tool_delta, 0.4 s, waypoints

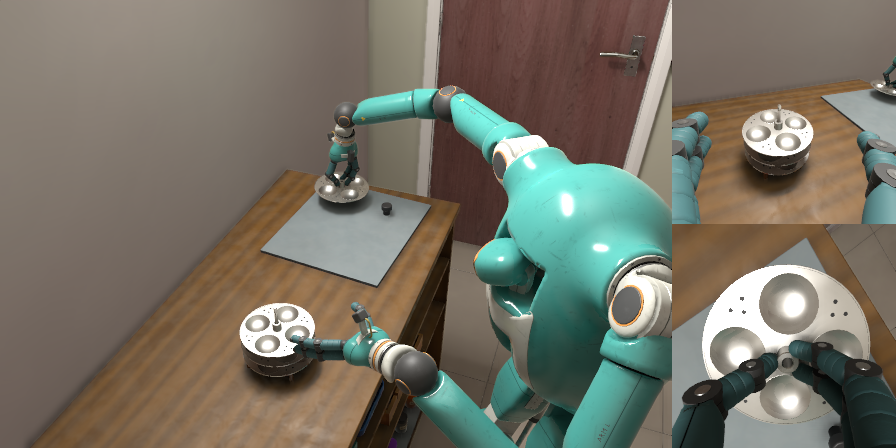R -12 1008 1629, -9 99 13, 83 0 55, 10, tips 0 -13 145, 12 12 146, -12 14 147. L -37 871 874, -63 25 73, 76 -1 65, 126, tips 0 75 145, 12 -74 147, -12 -74 147. Base. Camera 1091, -2 58 81, 100 3 0

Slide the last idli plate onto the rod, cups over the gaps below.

R438388450505499464490t500512495i500493497m500489496 L500500500 B500500500
